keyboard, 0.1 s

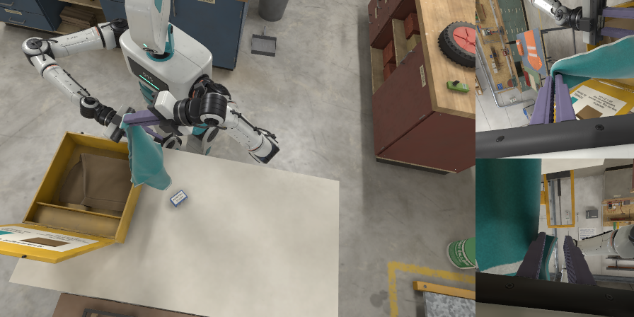R -188 941 479, 90 17 -39, 42 -20 88, 32. L -216 700 420, -86 50 13, 49 87 -8, 4. Base. Camera 1330, 10 90 41, 99 -11 0

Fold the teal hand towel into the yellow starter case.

L> x4
